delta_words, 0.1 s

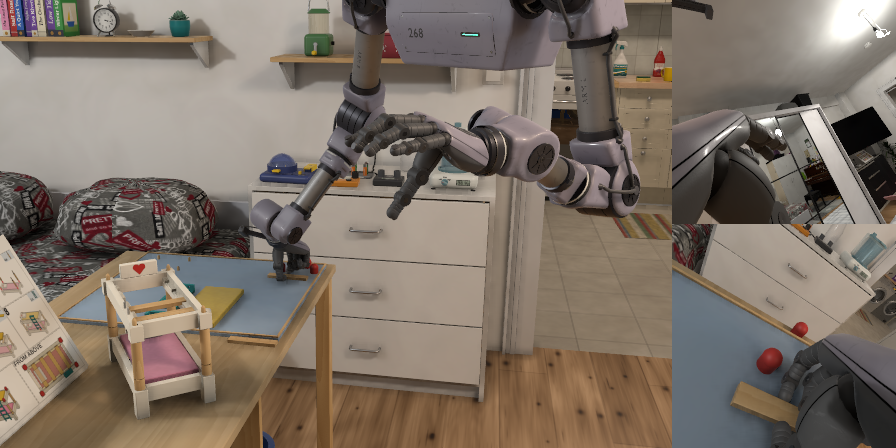R -127 674 1784, 0 100 1, 43 -1 90, 8, tips 15 29 108, 22 61 110, 5 43 74, -11 40 66, -27 38 59. L 50 202 885, -77 54 -33, 41 82 39, 96, tips 15 12 123, 26 -105 124, 5 -106 125, -16 -106 122, -40 -102 103. Base. Camera 679, 0 28 96, 100 0 0

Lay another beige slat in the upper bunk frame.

R down 1 near 1 tipaway 0 close 4t501503499i500497499m500500497r500500498l500500498 L right 0 B500500500
